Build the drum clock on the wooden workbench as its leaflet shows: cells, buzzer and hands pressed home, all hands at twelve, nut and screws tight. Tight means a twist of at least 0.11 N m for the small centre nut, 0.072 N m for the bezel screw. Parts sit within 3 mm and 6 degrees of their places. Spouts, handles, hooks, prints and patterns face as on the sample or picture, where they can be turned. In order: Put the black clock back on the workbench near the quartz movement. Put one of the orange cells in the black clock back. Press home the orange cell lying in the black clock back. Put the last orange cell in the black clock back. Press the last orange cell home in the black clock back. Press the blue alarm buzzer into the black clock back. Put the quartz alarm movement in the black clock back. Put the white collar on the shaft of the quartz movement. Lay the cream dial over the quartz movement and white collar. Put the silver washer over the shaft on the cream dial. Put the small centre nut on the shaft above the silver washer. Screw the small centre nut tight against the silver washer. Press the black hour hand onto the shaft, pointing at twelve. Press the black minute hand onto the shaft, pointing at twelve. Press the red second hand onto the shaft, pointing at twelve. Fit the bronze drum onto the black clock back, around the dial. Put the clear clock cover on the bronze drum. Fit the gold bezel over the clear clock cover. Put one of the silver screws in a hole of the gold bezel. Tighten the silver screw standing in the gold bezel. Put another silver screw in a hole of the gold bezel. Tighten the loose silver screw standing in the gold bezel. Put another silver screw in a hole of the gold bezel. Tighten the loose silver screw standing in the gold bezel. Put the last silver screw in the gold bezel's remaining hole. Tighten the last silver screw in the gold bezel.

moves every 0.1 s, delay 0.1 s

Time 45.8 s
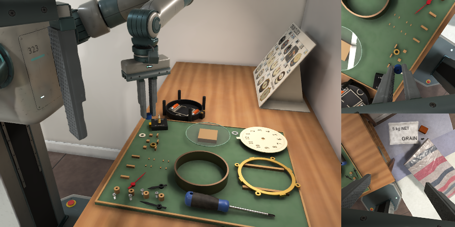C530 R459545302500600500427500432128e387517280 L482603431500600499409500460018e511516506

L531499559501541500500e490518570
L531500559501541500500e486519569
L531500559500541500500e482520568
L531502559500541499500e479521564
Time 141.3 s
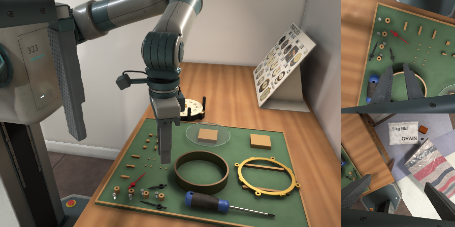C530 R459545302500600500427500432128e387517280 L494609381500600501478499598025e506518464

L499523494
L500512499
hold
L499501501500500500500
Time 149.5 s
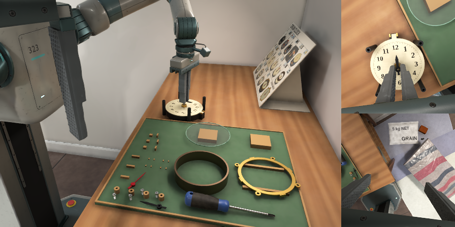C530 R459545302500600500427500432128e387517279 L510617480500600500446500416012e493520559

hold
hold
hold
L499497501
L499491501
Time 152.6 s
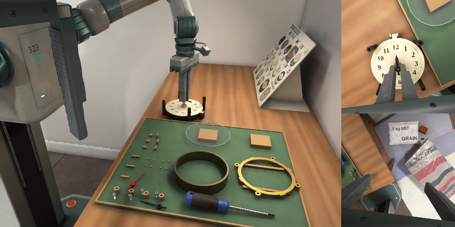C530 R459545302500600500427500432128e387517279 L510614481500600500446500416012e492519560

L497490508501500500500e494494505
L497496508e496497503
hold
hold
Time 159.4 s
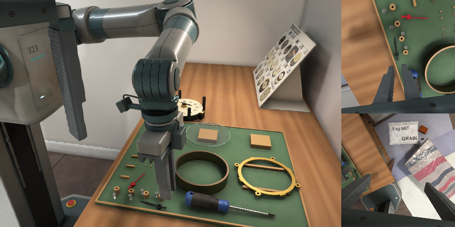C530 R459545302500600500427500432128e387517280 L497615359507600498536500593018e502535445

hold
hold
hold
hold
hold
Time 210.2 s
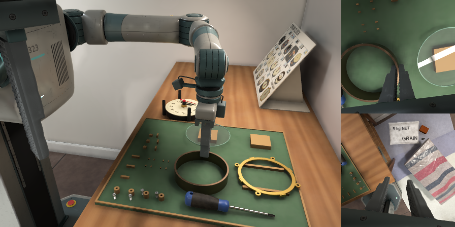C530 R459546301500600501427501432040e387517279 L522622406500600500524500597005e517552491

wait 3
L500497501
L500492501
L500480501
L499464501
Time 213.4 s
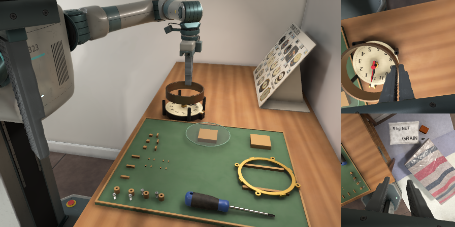C530 R459546301500600501427501432040e387517279 L515606498500600500524500597005e483546576

hold
L499500500
hold
hold
L499499500
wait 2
L499500500
L498501500
L498504499
L498505500
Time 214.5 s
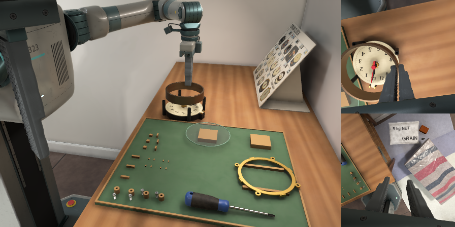C530 R459546301500600501427501432040e387517279 L515607498500600500524500597005e483546576

L498506500
L499506500
L499506500
L499506500
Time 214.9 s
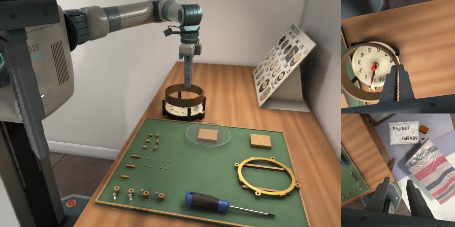C530 R459546301500600501427501432040e387517279 L515609497500600500524500597005e484547576

L499506501
L499506501
L499506501
L499506500
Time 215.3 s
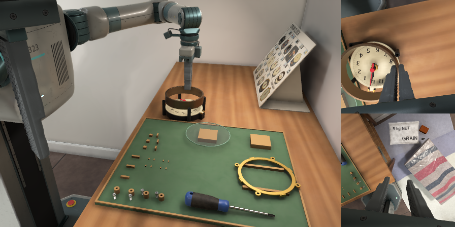C530 R459546301500600501427501432040e387517279 L515611497500600500524500597005e483548576

L499506500
L499506500
L499506500
L499506501
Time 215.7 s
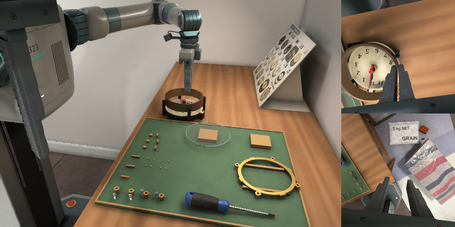C530 R459546301500600501427501432040e387517279 L515614497500600500524500597005e483550576

L499506501
L499506501
L499506500
L500506500
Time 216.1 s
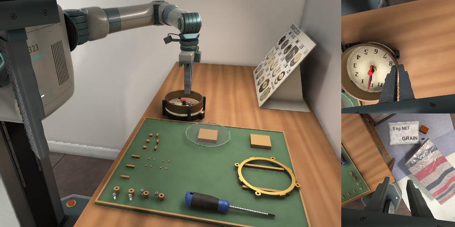C530 R459546301500600501427501432040e387517279 L515616497500600500524500597005e483550577

L500504500
hold
L499500501
hold
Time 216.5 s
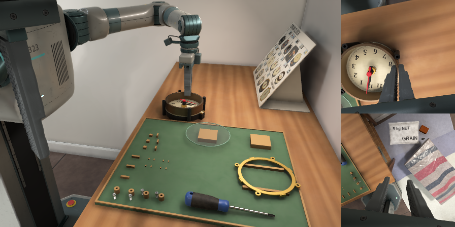C530 R459546301500600501427501432040e387517279 L515617497500600500524500597005e483551576

hold
hold
R501502507500498500540 L499499500500500500510
R505506515500496500500 L499499500500500500509
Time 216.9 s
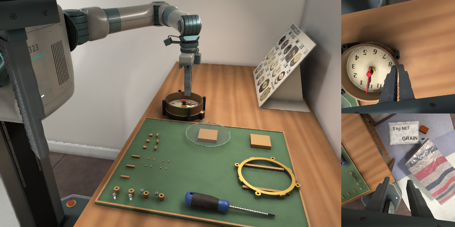C530 R459546301500600501427501432040e387517279 L515617497500600500524500597006e483551577

R511512530500492500500 L499496500
R517518543500488500500 L499492501
R521524555500484500500e527484508 L500483501500497500500
R524527563500482500500e533480511 L500475500500492500500
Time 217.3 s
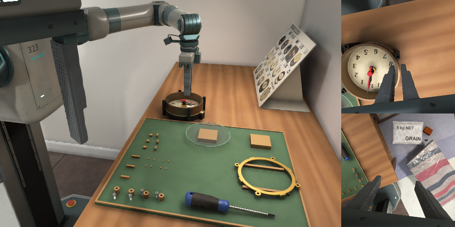C530 R464550311500600501434500425080e390516280 L515616497500600500524500597014e483551577

R525529566500481500500e539479513 L502471496500477500500e505485494
R526530568500481500500e545479516 L505471490500462500500
R527531568501481499500e549480519 L509476483500450500500
R527531568501481499500e553481522 L512481477500444500500
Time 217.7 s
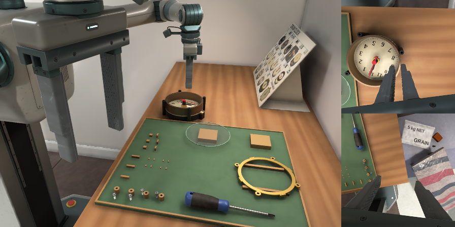C530 R472560332499600499451499413080e402509284 L516607496500600500497500600014e485547575

R527530568501480499500e556483525 L514487472500443500500
R527530568501480500500e561486529 L515492471500442500500
R527530568501480500500e563489533 L516496470500442500500
R527530568501481500500e564493536 L516497470500442500500
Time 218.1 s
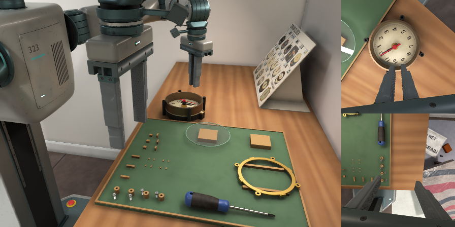C530 R481570354499600499471499404080e420503292 L521603487500600500438500578014e492543567

R526530569501481499500e564496540 L516498470500442500500
R527530569501481499500e564500543 L516498469500442500500
R527530568501480499500e563503547 L516499469500442499500
R527530568501480499500e562507550 L516499469500443499500
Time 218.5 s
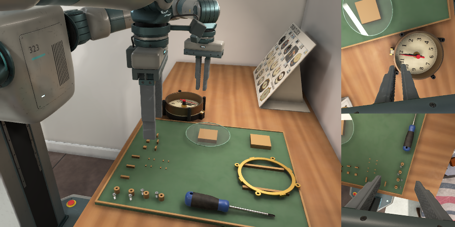C530 R490580376499600499492499400080e441500305 L526603477499600500403499524014e499541558

R527530568501480499500e559511553 L516499470500443499500
R527531569501481499500e557515555 L515499470500442500500
R527531568501481499500e553518558 L515499469500442500500
R528530568501481499500e550521559 L516499469500442499500
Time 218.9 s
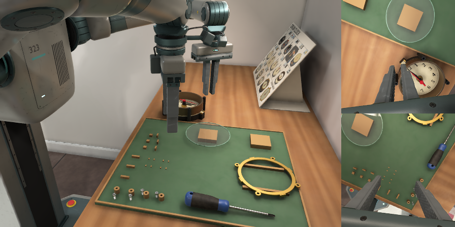C530 R499590398499600499514499401080e460503322 L532603467499600500408499460014e504540548

R527532566501481499500e546525559 L516499469500442499500
R525534562501481499500e541528557 L516499469500442499500
R520536551501484499500e533529548 L515500469500442499500
R515536538501486499500 L515502469500443499500
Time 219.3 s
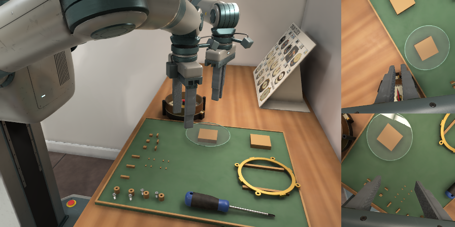C530 R507601419499600499535500406080e475509341 L538603457499600500451499413014e509538538

R509530522 L515505469500443499500
R505522511 L515508470500444500500
R502513503 L512514475500449500500
L509518481501457500500
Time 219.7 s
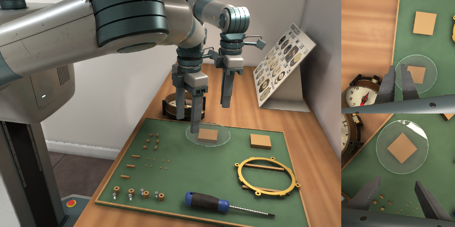C530 R510611427499600500544500410080e482517351 L543605447499600500513500401014e512538528

L505517488500472499500
L502513493500485499500
L500508498
hold
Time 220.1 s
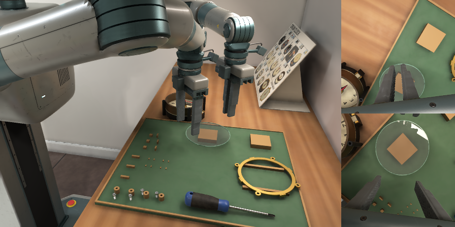C530 R511612427500600500544500410080e482518351 L545611444499600500543500410014e514540523

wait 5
R499499499 L498498499
hold
hold
L499498499500500500540
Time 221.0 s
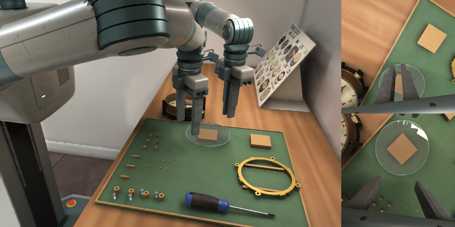C530 R511612427500600500544500410080e482518351 L545611444500600500544500410014e514541523

L499499499500500500540
L499499499500500500540
L499499500500500500528
hold
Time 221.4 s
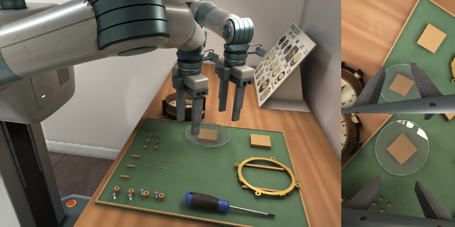C530 R511612427500600500544500410080e482518351 L545611443499600500544500410076e514541523

hold
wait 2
R499504499 L499504499
R499512499 L499512499
R498522499 L499522499
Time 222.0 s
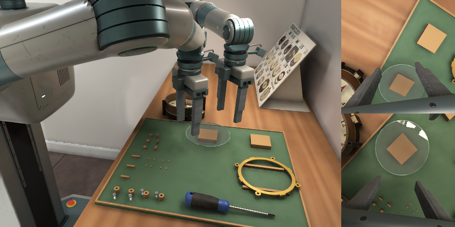C530 R511612427500600500544500410080e482518351 L545612443499600500544500410080e514541523

R499528499 L499528499
R499528499 L499528499
R499523499e505513504 L499523500
R500516501 L497516499
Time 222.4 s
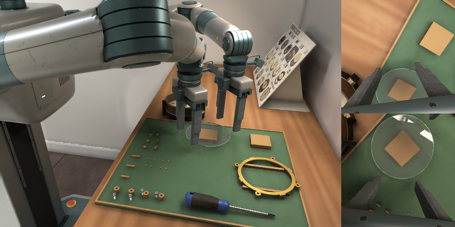C530 R511621426499600500544500410080e484523351 L545621443499600500544500410080e514545522

R501510501 L495510498
R504506502 L493505497
R505502502 L492502496
R505500502 L493500497
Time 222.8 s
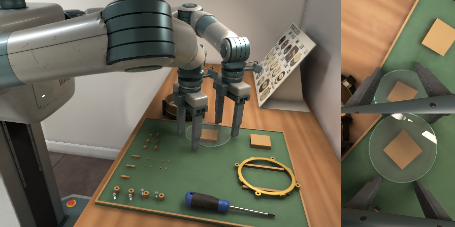C530 R512625427499600500544500410080e485525353 L544624443499600500544500410080e514548522

hold
R503499501500500499500
hold
hold
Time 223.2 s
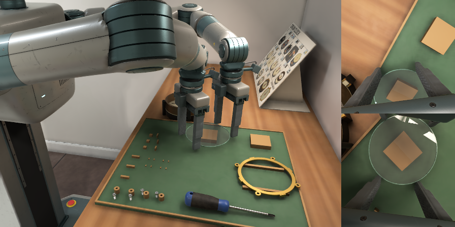C530 R512625427499600499544500410080e485526353 L544624443501600500544500410081e514548522

R502496501 L496497498
R502492501 L496493498
R502483501 L496484498
R501474502 L495475498e500485497
R500465504 L494466500
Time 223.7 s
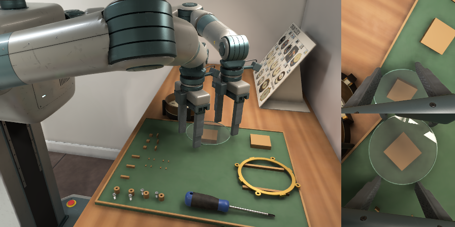C530 R512623427499600499544500410080e485525353 L544622443501600500544500410081e514547522

R499460508 L492461505
R494463520 L488464517
R490470534 L484470531
R486480545e504488536 L479480542
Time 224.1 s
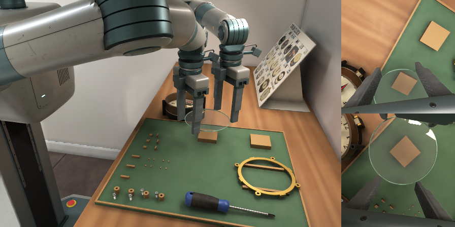C530 R511611430499600499544500410080e484519354 L542611446501600500544500410081e513540525

R483488551e505491542 L477488548
R482493554e506496545 L476494551
R482496554e505497547 L476497551
R482497553 L476499551
